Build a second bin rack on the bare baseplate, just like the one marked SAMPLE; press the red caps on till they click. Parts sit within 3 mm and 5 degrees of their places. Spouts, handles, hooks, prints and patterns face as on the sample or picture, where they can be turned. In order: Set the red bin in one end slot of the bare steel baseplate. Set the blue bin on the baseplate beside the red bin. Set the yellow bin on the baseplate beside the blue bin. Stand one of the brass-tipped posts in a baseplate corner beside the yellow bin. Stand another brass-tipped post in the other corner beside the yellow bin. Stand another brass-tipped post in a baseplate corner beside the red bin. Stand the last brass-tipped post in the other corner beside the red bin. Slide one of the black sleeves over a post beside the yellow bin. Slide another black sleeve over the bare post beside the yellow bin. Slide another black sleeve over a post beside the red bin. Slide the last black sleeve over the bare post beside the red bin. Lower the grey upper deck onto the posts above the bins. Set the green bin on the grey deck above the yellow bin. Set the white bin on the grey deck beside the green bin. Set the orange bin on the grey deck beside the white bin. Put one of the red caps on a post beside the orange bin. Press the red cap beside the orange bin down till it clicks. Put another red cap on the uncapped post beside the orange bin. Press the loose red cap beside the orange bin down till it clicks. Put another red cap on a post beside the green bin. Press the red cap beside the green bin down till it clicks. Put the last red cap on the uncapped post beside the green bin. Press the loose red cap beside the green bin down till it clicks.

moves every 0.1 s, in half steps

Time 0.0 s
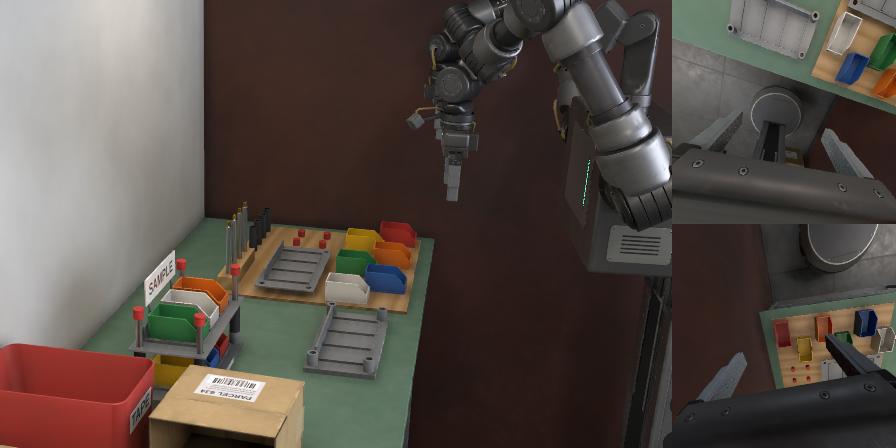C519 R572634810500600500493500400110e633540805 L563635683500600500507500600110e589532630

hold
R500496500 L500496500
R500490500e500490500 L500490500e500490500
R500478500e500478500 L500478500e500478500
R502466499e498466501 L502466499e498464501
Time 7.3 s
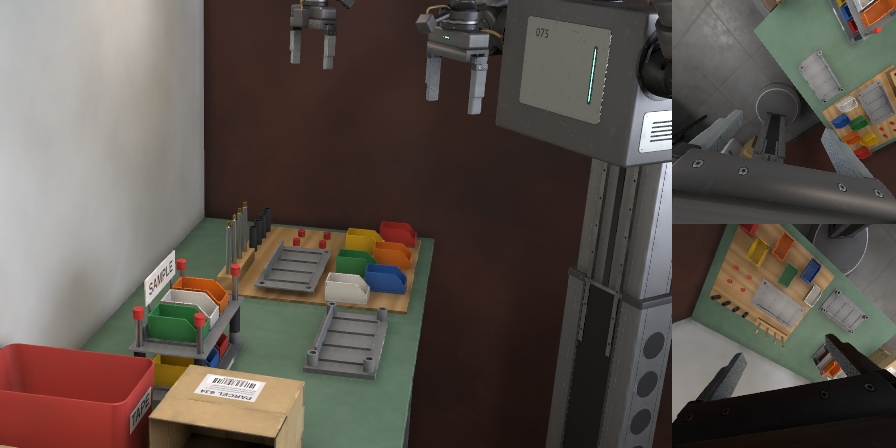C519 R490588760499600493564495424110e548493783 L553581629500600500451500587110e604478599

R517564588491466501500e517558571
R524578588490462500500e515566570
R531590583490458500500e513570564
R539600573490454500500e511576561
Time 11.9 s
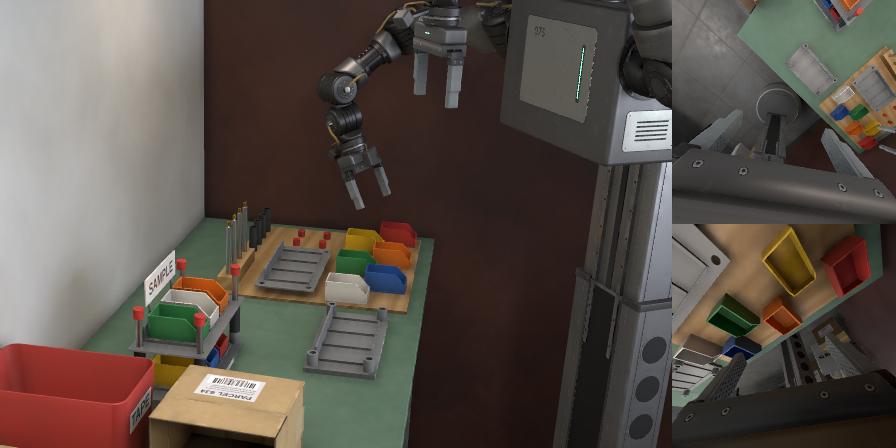C519 R532673784539590479558494581110e548570814 L547581641500600500464500593110e593478604

hold
hold
R508508511500494500460 L508500480500494500500
R515520526499488503460 L516500460500488500500e508502455
R529534545498478504460 L527500430500480500500e516504425
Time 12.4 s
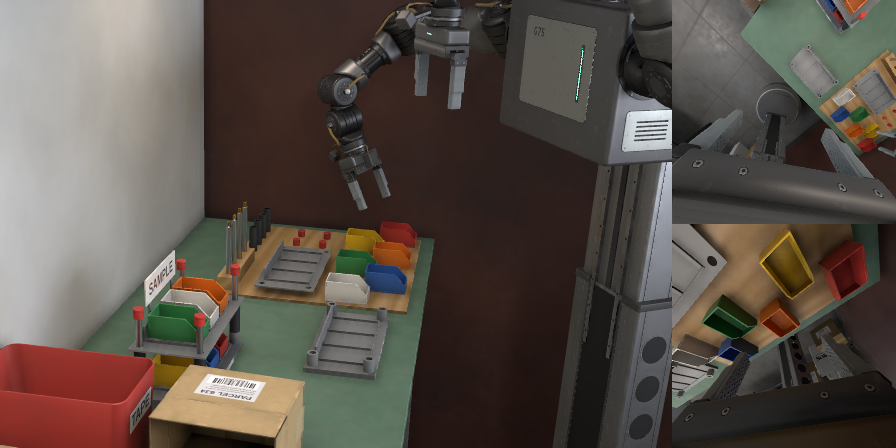C519 R533675786539590480555494583093e548570814 L548581638500600500460500592110e594478600

R536544558498470504460 L534500408500474500500e523508404
R542552568498466504460 L540500392500468500500e531514391
R544554570496464505460 L541500391500468500500e535524383
R543554572496464505471 L541500391500468500500e543524390
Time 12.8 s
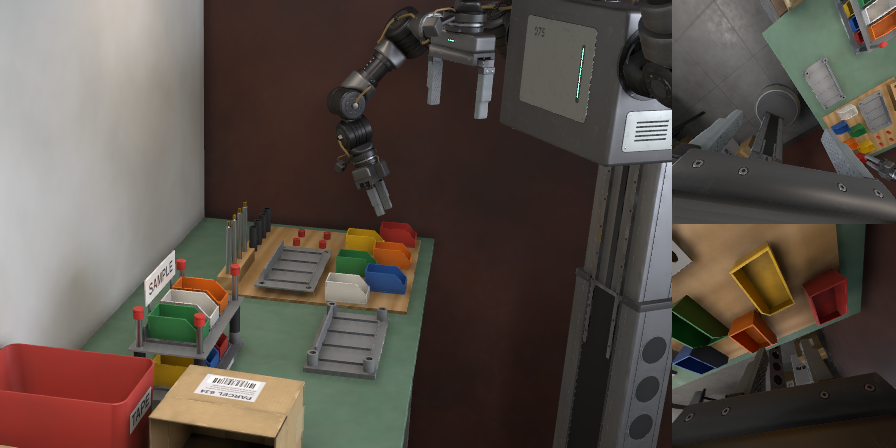C519 R541685799540591487536497593039e550573815 L555581618500600500443500582110e599481579

R541552569496466505500 L542500393499468498500e548530394
R532542556498474504500 L541500394499468498500e550538397
R523528540499482503500 L540500392499468498500e556542402
R511512519 L538500391498468501500e561544409
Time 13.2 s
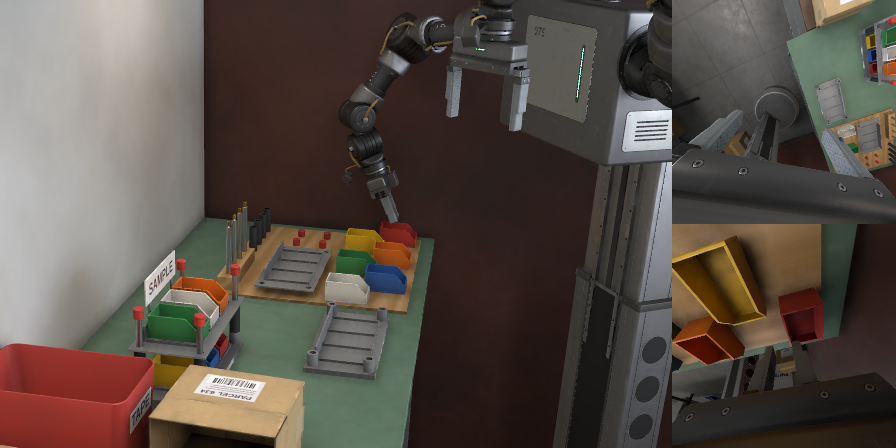C519 R548694810540591493517500599024e550576815 L562581597500600501426500568110e609488558

R503504505500496500500 L542500388498468501500e565546418
L541500391499468498500
L540498392499468498500
L539498395499468498500
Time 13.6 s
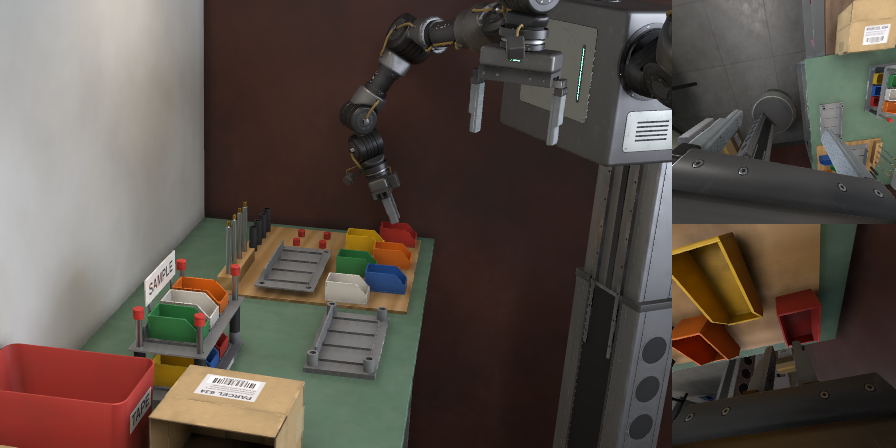C519 R549694810540591494515500599024e550576814 L570581575500600501413500550110e623497542

L538498401497470499500
L530500421497476499500
L519498440498482501500e537512487
L509498467
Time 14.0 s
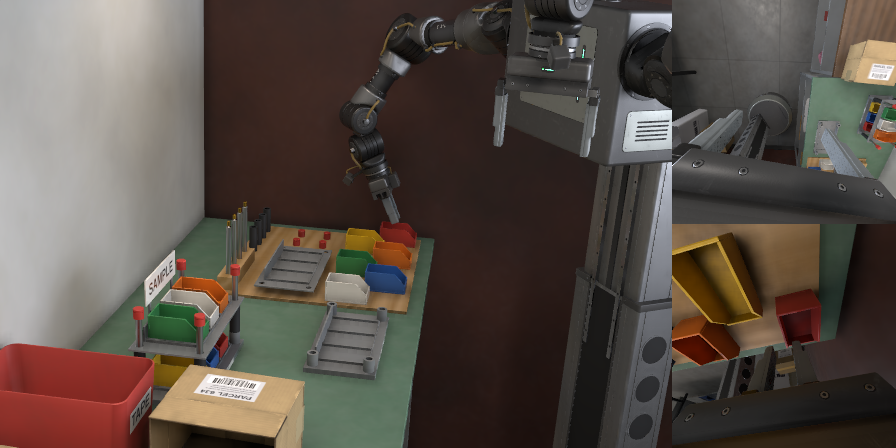C519 R549694811540591494515500599024e550576814 L576581558500600501406500534110e633502536

L502498489
L500500500499500498500
hold
L500500500
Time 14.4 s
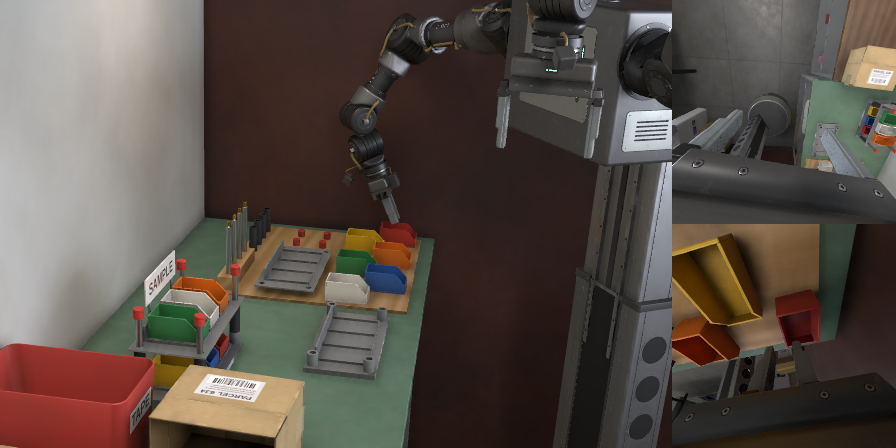C519 R548694811540591494515500599024e550576814 L576581557500600500405500533110e634502536

R503504501
R503516501
R502532503
R499544503
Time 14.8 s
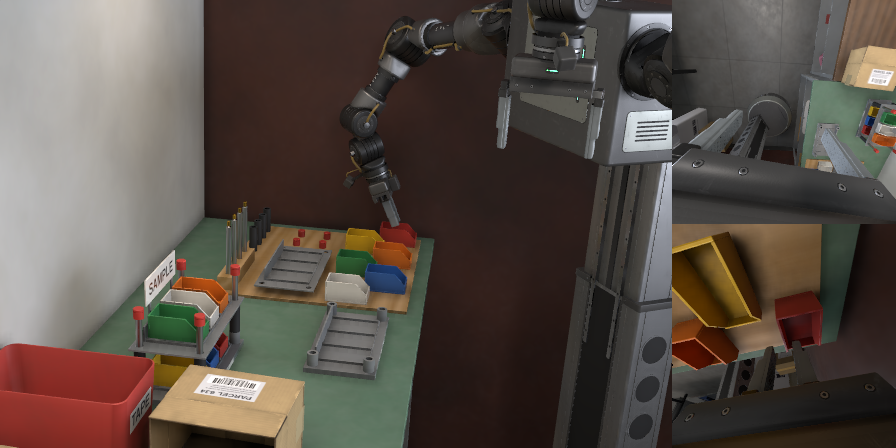C519 R549697811540591494515500599024e549578813 L576581556500600500405500533110e634502536

R499544503
R500536500
R500522500
R502510499
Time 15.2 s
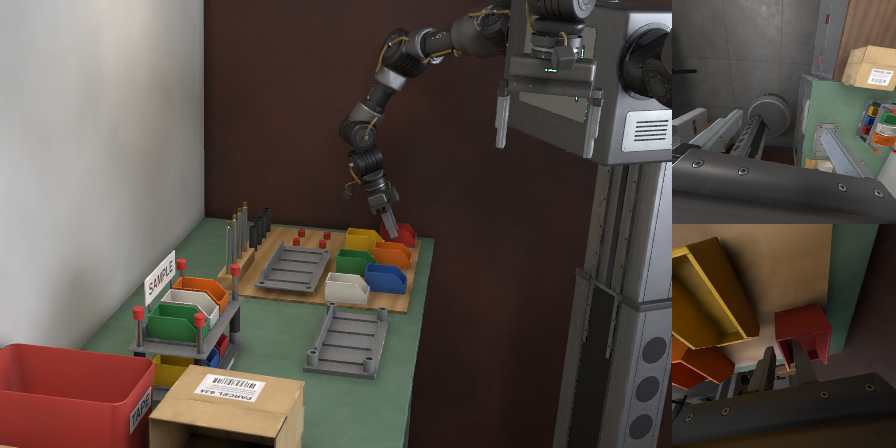C519 R549705811541591493515500599024e547585810 L576581557500600500405500533110e634502536

hold
hold
R500500500501502502476
hold
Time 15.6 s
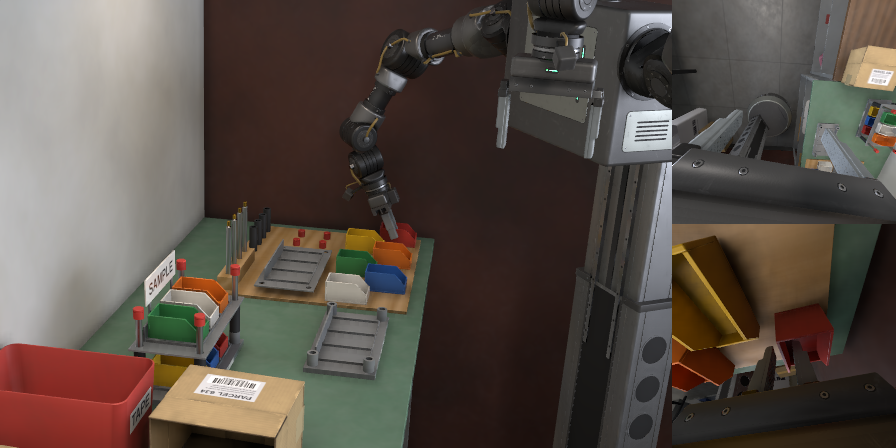C519 R549705811540591494516500599024e548585810 L576581557500600500405500533110e634502536

R501500502500500500500
hold
R500498500
hold
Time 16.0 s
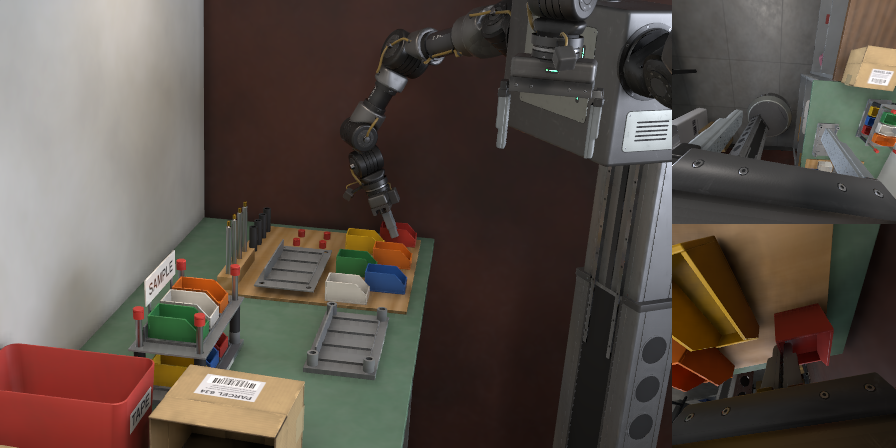C519 R549705811540591494516500599002e548585810 L576581557500600500405500533110e634502536

hold
R500500500
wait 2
R500478500
R501454497
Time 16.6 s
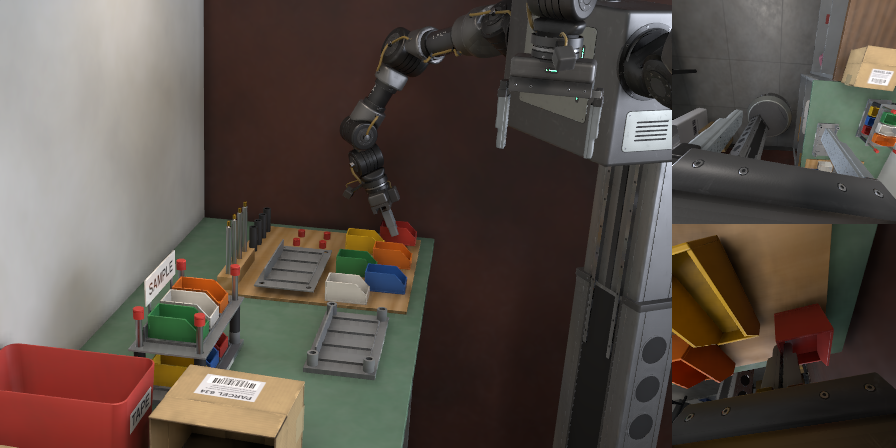C519 R549703811540591494516500599002e548584811 L576581557500600500405500533110e634502536

R498422490
R495406472
R488416440
R480442409
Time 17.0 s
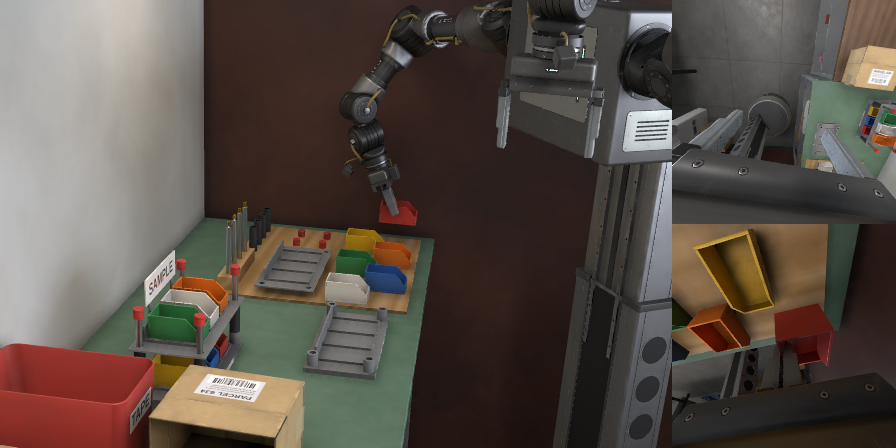C519 R547686803539592494516500599002e552571816 L577581557500600500405500533110e634502536

R476472388
R473492380
R473504380
R474506382
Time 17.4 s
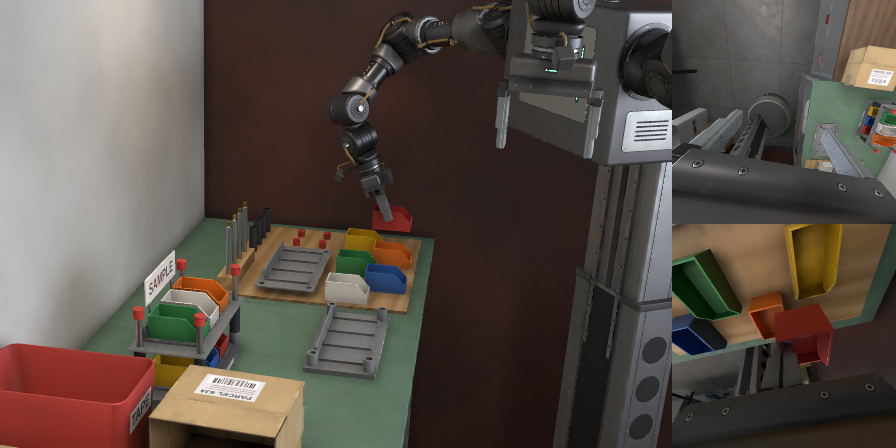C519 R541685780540591494516500599002e546575812 L576581557500600500405500533110e634502536

R476506381e447538452
R474504379
R473504380
R473506380
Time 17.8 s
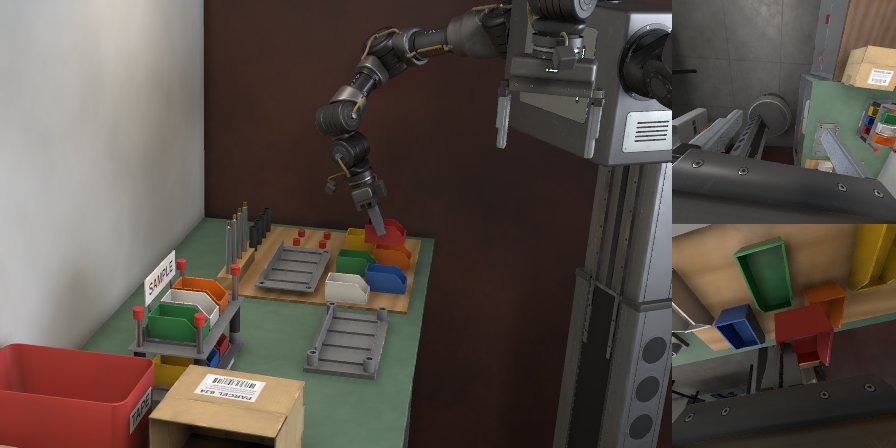C519 R536686756540591494516500599002e535583802 L576581557500600500405500533110e634502536

R476506381
R474506382
R474504382
R476504381
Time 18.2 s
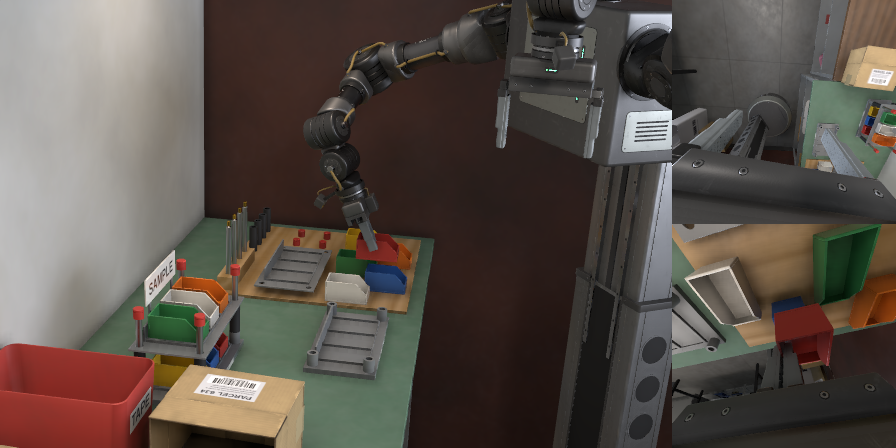C519 R530687732540591494516500599002e525592786 L576581557500600500405500533110e634502536

R474504379e450518401
R476506381e451508395
R473506380e452500389
R475506383e461498391
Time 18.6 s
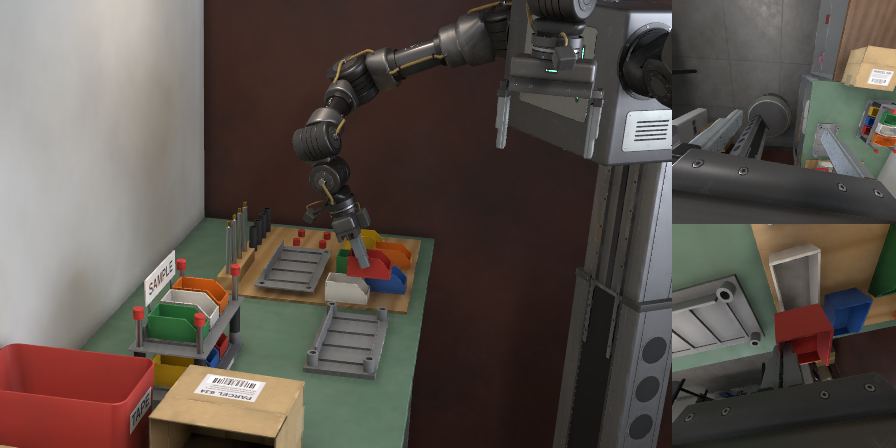C519 R524688709540591494516500599002e515595765 L576581556500600500405500533110e634502536

R474504382e469502385
R474506382
R475514383
R475522391
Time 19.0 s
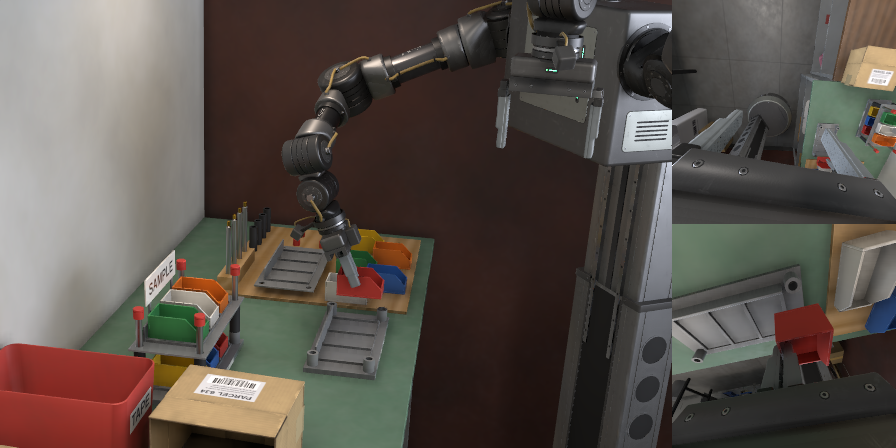C519 R518690685541591494516500599002e509596741 L576581557500600500405500533110e634502536

R483532419
R490534451
R496524481
hold
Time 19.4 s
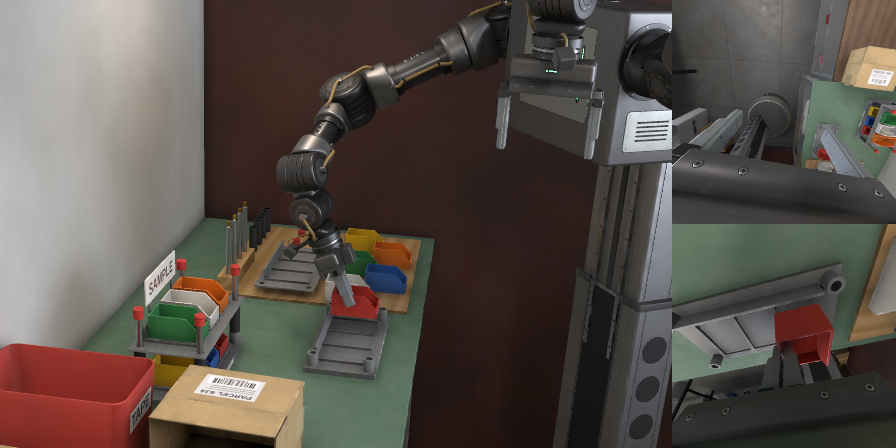C519 R516696676540591494516500599002e511599727 L576581556500600500405500533110e634502536

hold
hold
hold
R500512500
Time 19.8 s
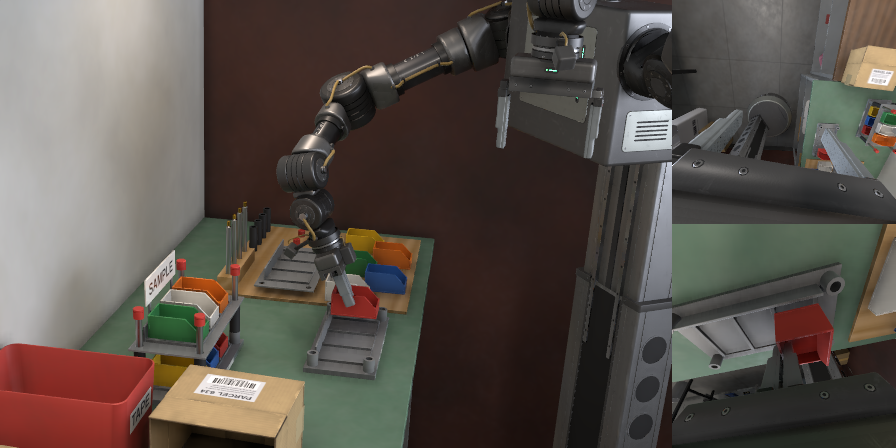C519 R516696676540591494516500599002e511599727 L576581556500600500405500533110e634502536

R498524501498500501500
R499534503
R497536502
R498532501
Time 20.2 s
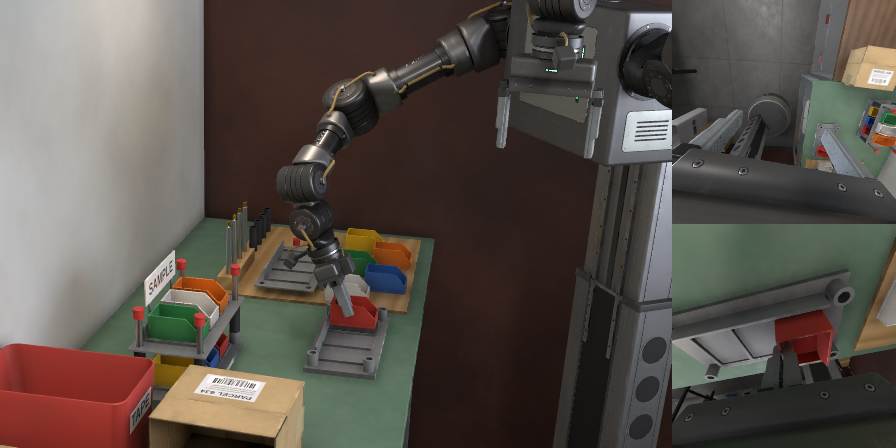C519 R516702676540591493516501599002e513602725 L576581557500600500405500533110e634502536

R499524498
R500514500501500502500
hold
hold
hold
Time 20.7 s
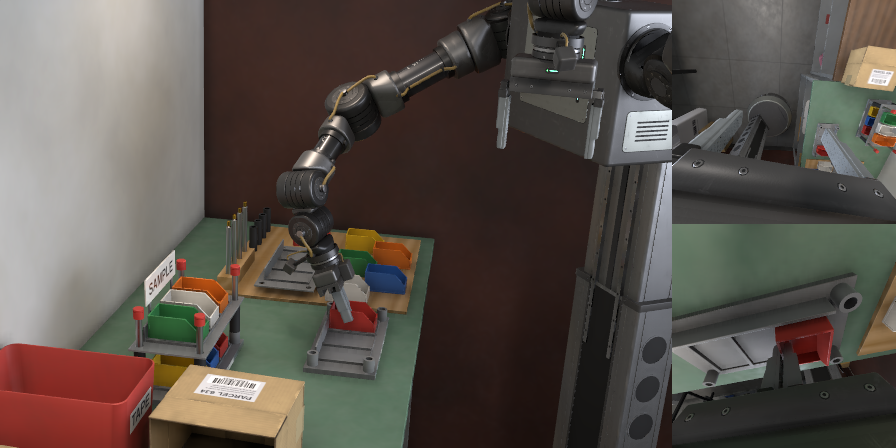C519 R516704676540592493516500599002e514604723 L576581556500600500405500533110e634502536

R501502502500500500515
hold
hold
hold
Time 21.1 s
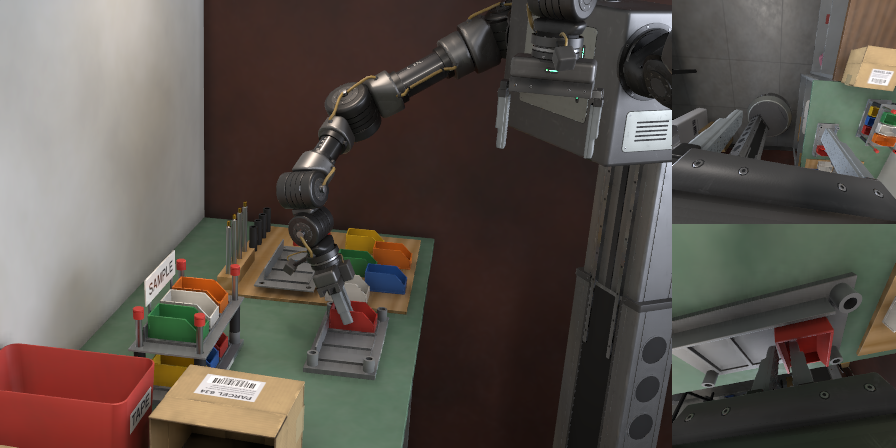C519 R516705676540591493516500599017e514604722 L576581556500600500405500533110e634502536

hold
hold
R500482500
R498460501
R501430504
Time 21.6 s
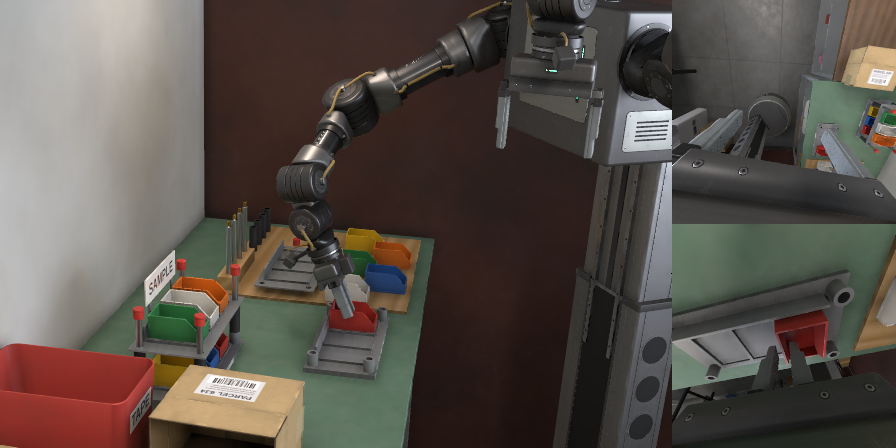C519 R516700676539592493516500599017e513602725 L576581556500600500405500533110e634502536

R506414515499500503507
R515426546501500509500
R528456578502500513500
R535486600503500515500
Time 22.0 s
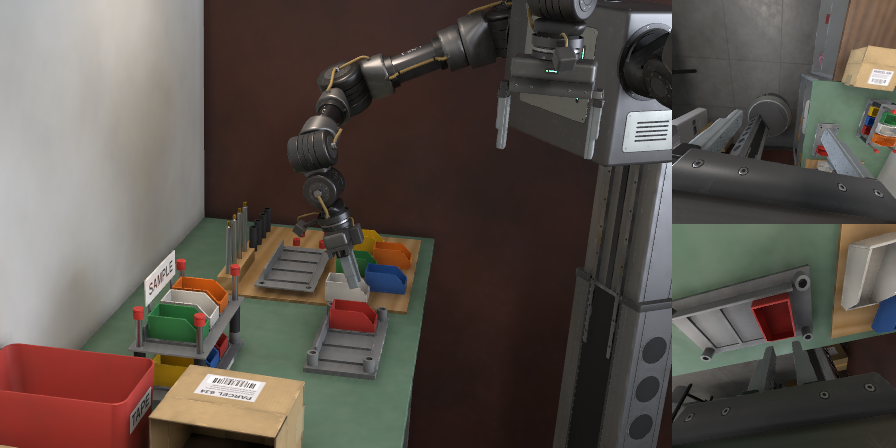C519 R520687687533594494516501599024e509596741 L576581556500600500405500533110e634502536

R537504606503500515500e512492609
R536516604503500515500
R536520604503500518500
R536520604503500518500
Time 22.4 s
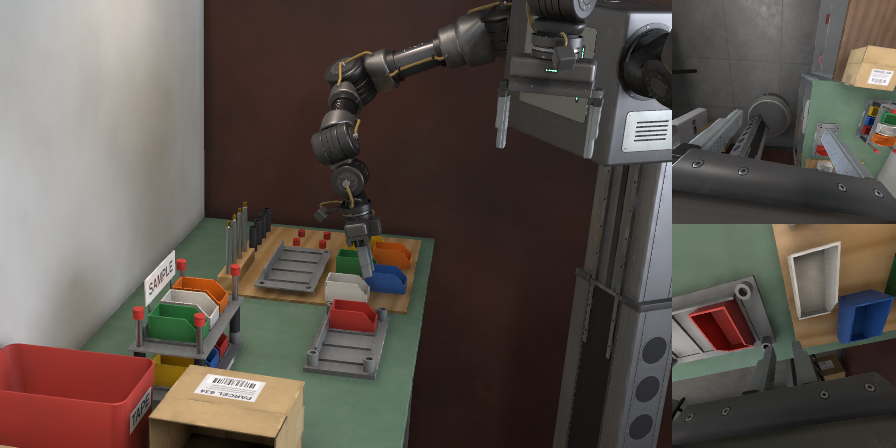C519 R527690708521598496516500599024e513595762 L576581556500600500405500533110e634502536

R535518603503500518500
R535518603503500518500
R534518598503500515500
R526514577502500513500
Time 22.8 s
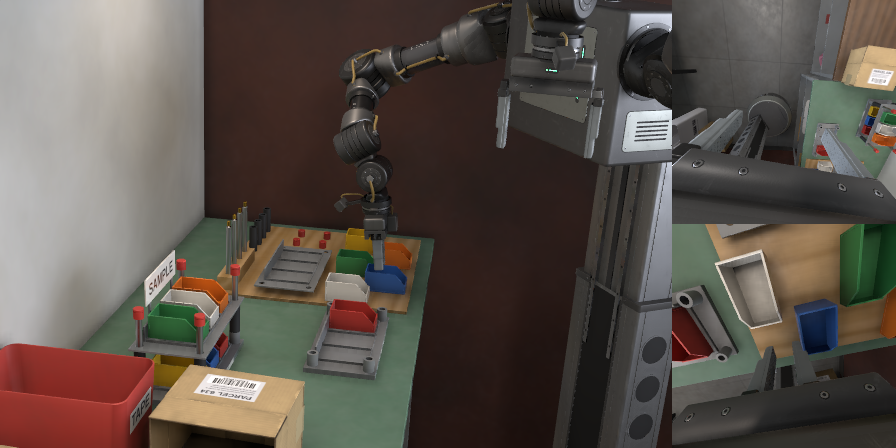C519 R534694727510599498516500599024e522595780 L576581557500600500405500533110e634502536

R518510553501500509500
R509504528
R504502509501500502500
hold
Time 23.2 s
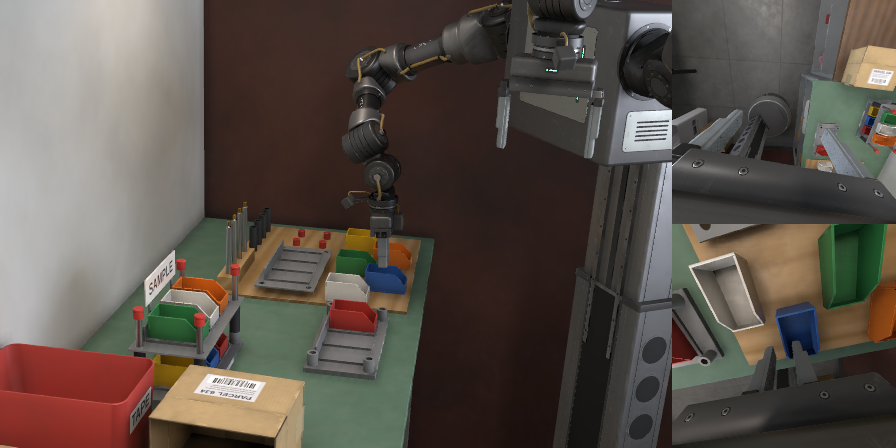C519 R536695732507600499516500599024e526594786 L576581557500600500405500533110e634502536

hold
hold
R500510500
R499522498
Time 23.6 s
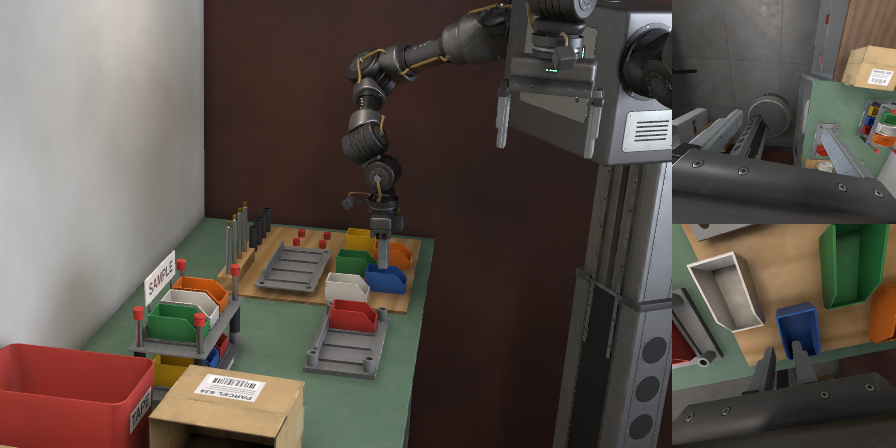C519 R536696732507600499516500599024e526594786 L576581557500600500405500533110e634502536

R499538498
R499544498
R502540499
R500528500e502512492
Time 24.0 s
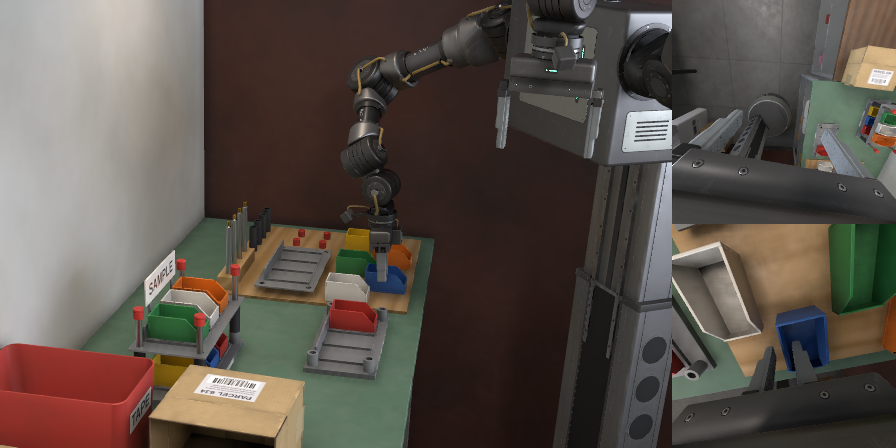C519 R536704732507600499516500599024e527599784 L576581556500600500405500533110e634502536

R501516502e498504494
hold
hold
R499498498500500500476
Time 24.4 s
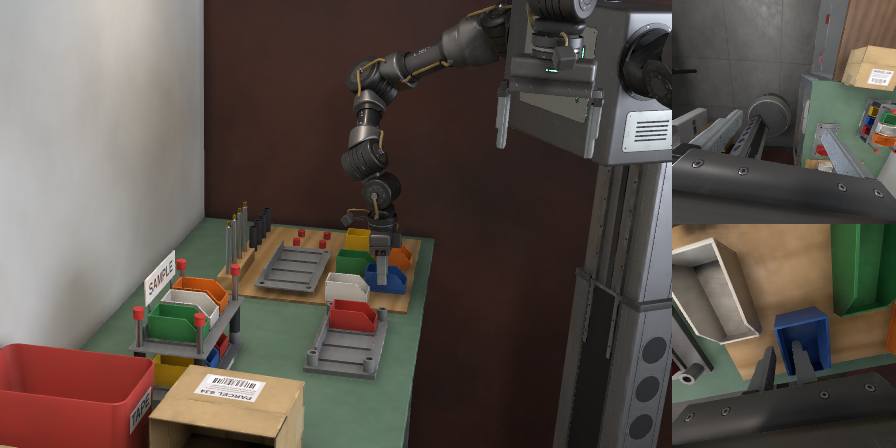C519 R536705732507600499516500599024e527599784 L576581557500600500405500533110e634502536

hold
hold
hold
hold
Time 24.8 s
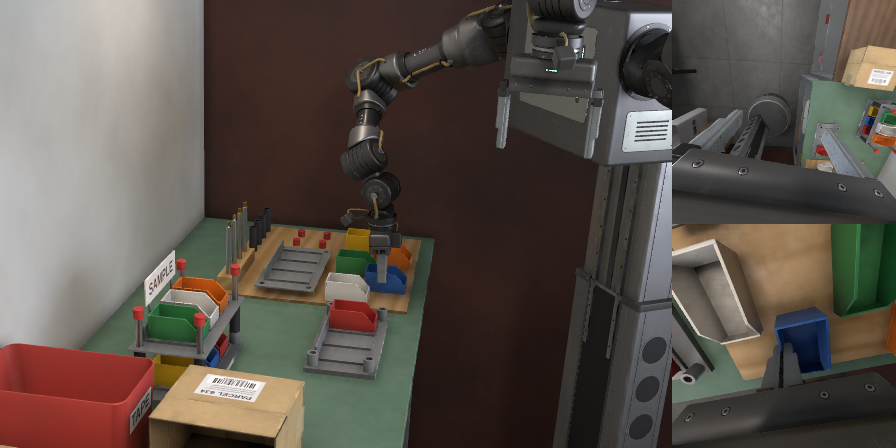C519 R536705732507600499516500599002e527599783 L576581557500600500405500533110e634502536

hold
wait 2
R503480501
R502456499
R499426496
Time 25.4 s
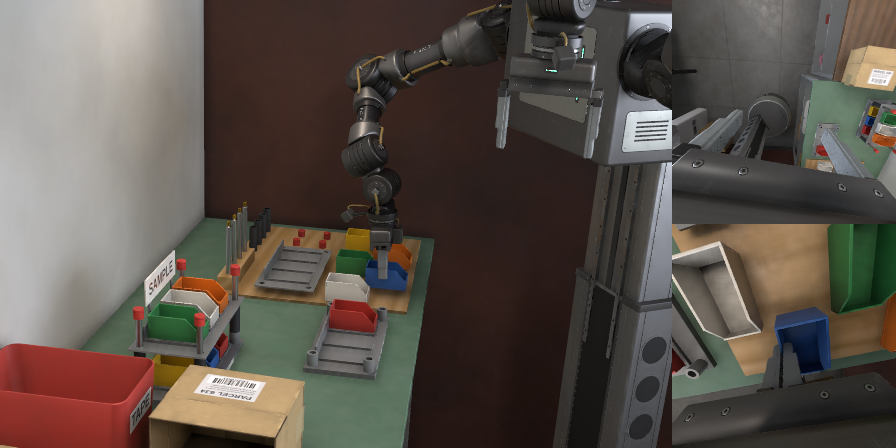C519 R536701732507600499516500599002e526597784 L576581557500600500405500533110e634502536

R501408487
R505414458
R506434428
R504466400
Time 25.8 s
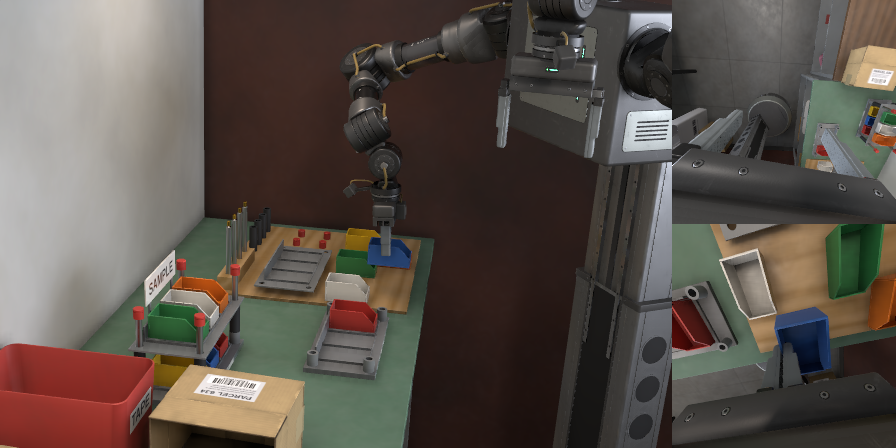C519 R537685725507600498516500599002e521592780 L576581557500600500405500533110e634502536

R500490388e448514380
R495502381e449504367
R488504384e460498372
R479504386e473500380
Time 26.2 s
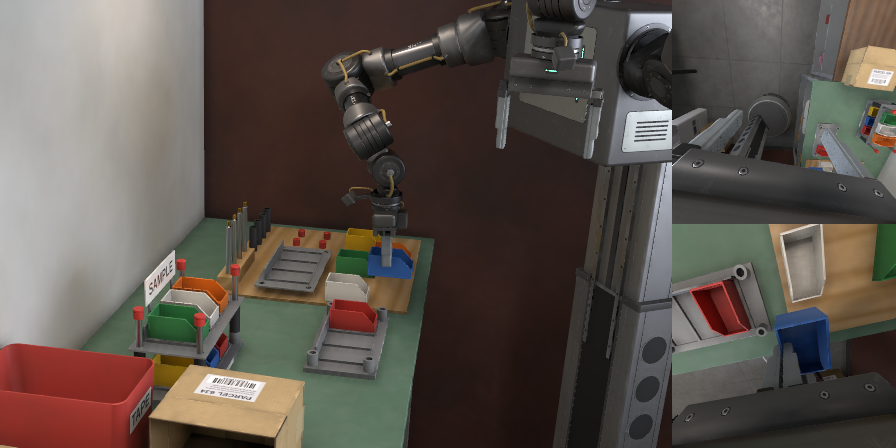C519 R535684702507600499516500599002e511593755 L576581556500600500405500533110e634502536

R472504390
R461502391
R453502394
R445502400
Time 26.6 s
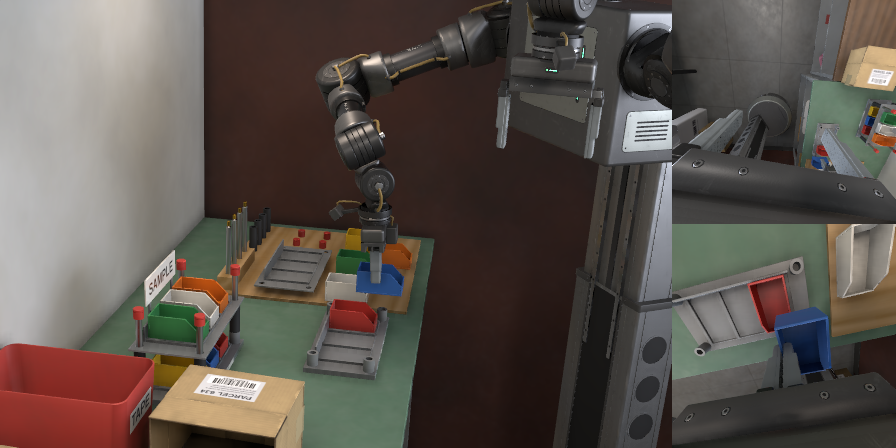C519 R528685680507600499516499599002e508594734 L576581557500600500405500533110e634502536

R440506403
R440522413
R446540426
R464552455
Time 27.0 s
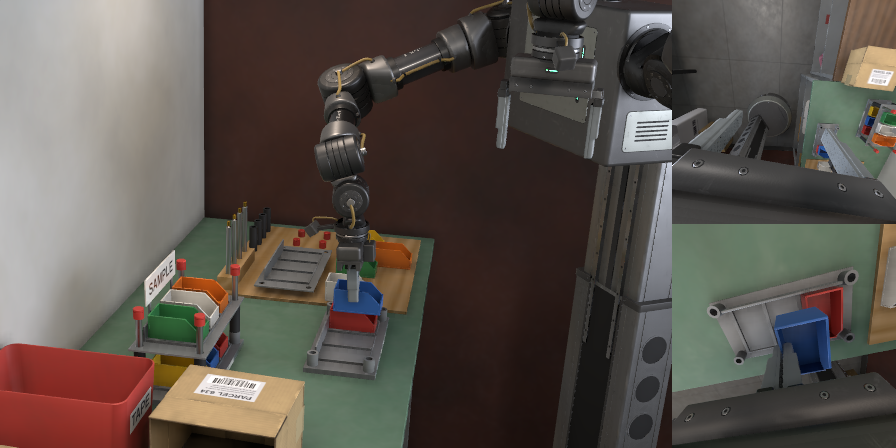C519 R516689662508600499516499599002e510594718 L576581556500600500405500533110e634502536

R484548480
R496532498
hold
hold
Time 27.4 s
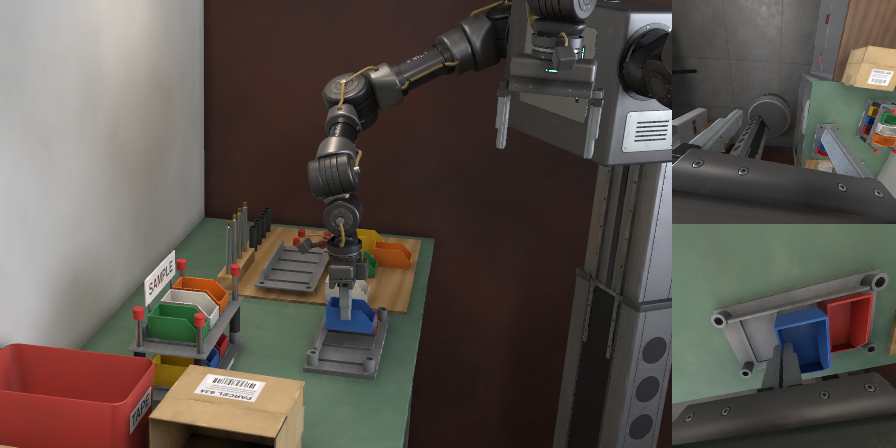C519 R513696660507600499516500599002e512598714 L576581556500600500405500533110e634502536

hold
hold
R500510500
R498522501
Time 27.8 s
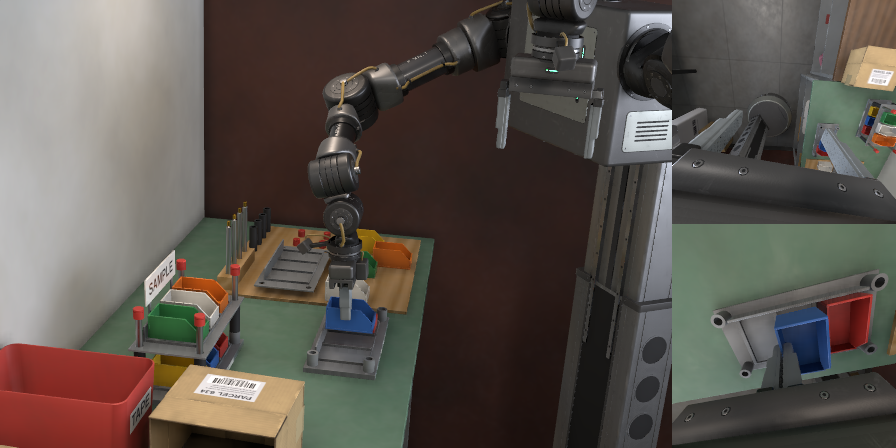C519 R513696660507600499516500599002e512598714 L576581556500600500405500533110e634502536

R498534501
R497536502498500501500
R498532501
R500522500
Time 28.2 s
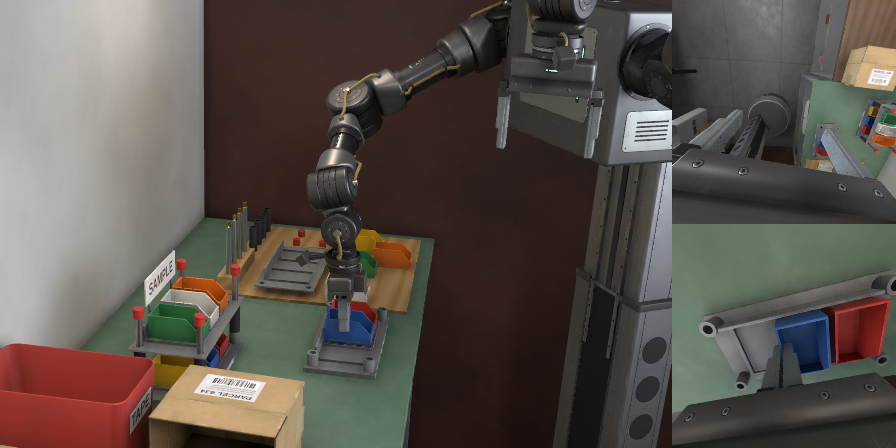C519 R513703660507600499516500599002e514602713 L576581556500600500405500533110e634502536

R502512499
hold
hold
R501502502500500500515
hold
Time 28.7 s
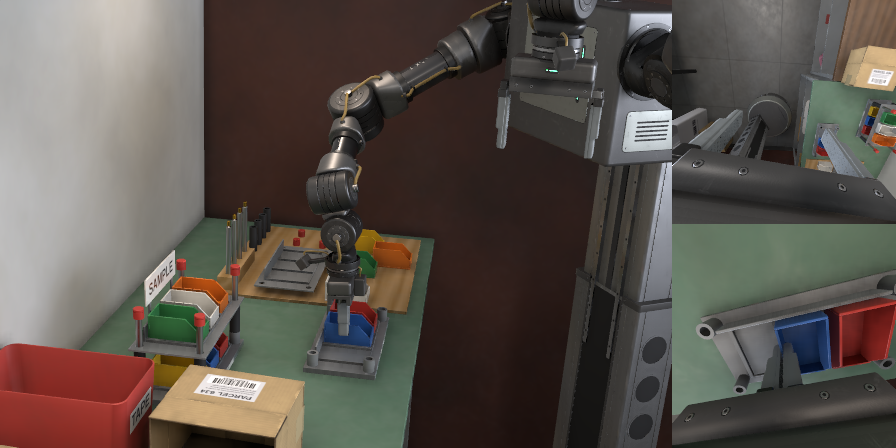C519 R513704660507600499516500599002e515602712 L576581556500600500405500533110e634502536

hold
hold
hold
hold
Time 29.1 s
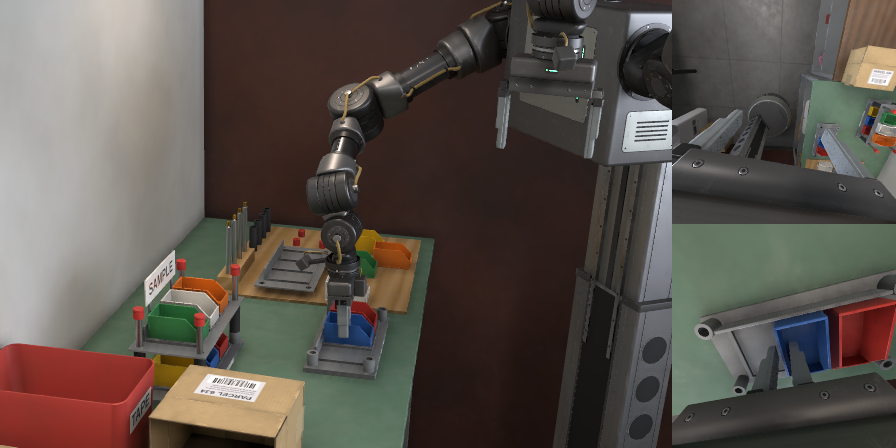C519 R513705660507600499516500599017e515603712 L576581556500600500405500533110e634502536

R500480500
R500456500
R500426507e471454525
R500410522499502498507e465444537
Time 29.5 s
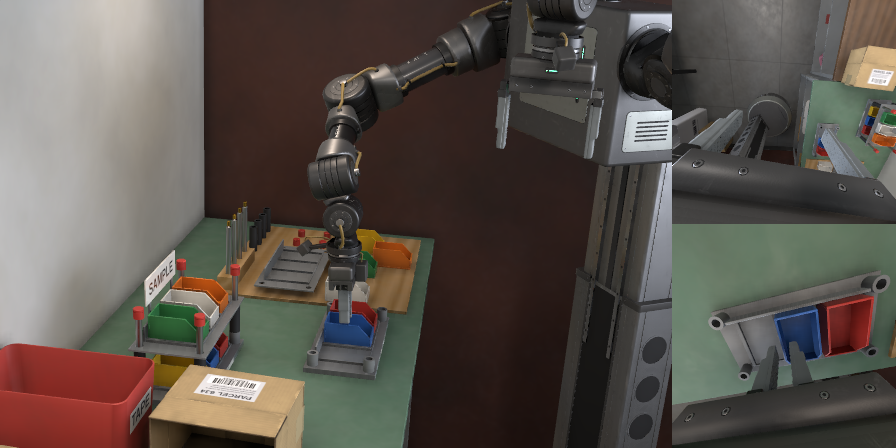C519 R513695661506600498516501599017e512598714 L576581556500600500405500533110e634502536

R503424557
R507450590501500497500
R510482612
R507496619499500496500
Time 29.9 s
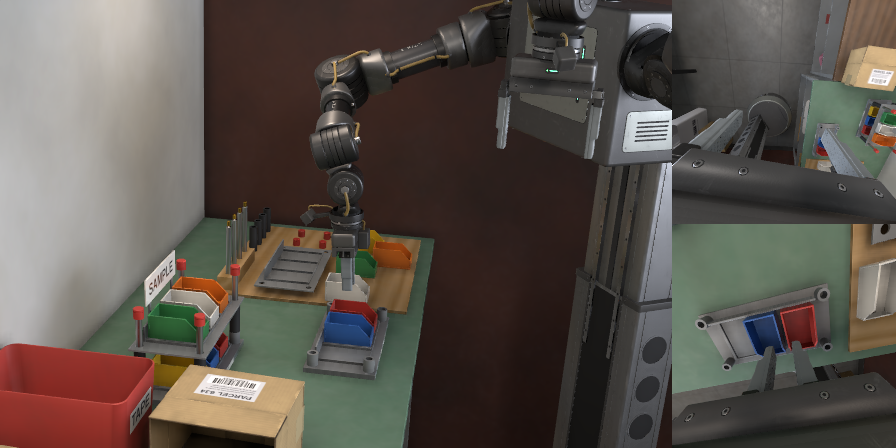C519 R515686678508600498516501599024e507591732 L576581556500600500405500533110e634502536

R509508618500500493500
R509508618
R509510615499500496500
R509510615
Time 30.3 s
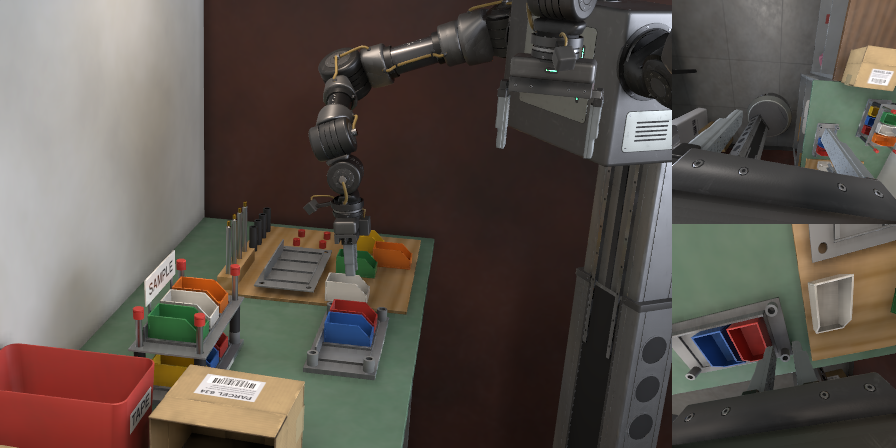C519 R517687702511599497516501599024e510591755 L576581556500600500405500533110e634502536

R509510615499500496500
R510510620
R509508618499500496500e535478595
R511508617
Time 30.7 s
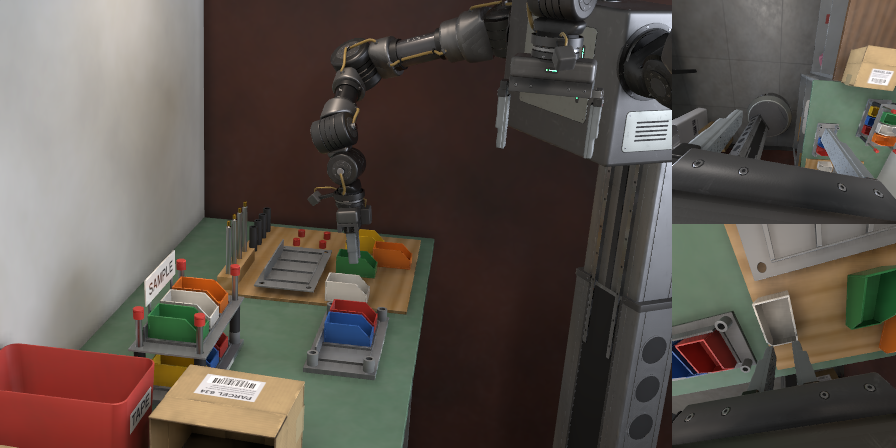C519 R519689726513599497516501599024e517588776 L576581557500600500405500533110e634502536

R509508615499500496500
R509510615
R508510616501500497500
R508508616501500497500
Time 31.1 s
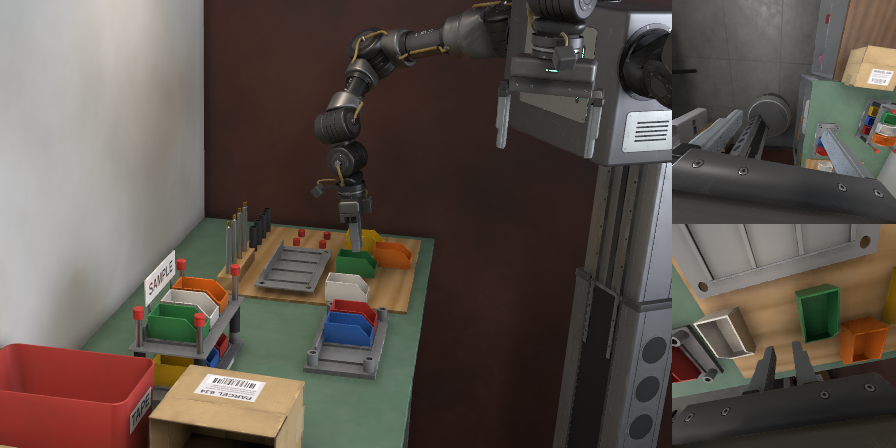C519 R522691749516599497516500599024e526583793 L576581557500600500405500533110e634502536

R509508615499500496500
R508508616499500496500
R509510615
R509508618501500497500
